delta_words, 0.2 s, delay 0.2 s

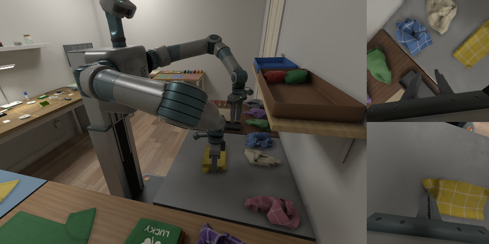R 118 601 652, 1 100 4, 18 -4 98, 3. L 292 497 959, 0 100 0, -77 0 -64, 45. Camera 1377, -2 46 89, 100 5 0

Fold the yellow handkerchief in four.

R right 4 up 38 away 15 tipaway 0 open 2 L right 0
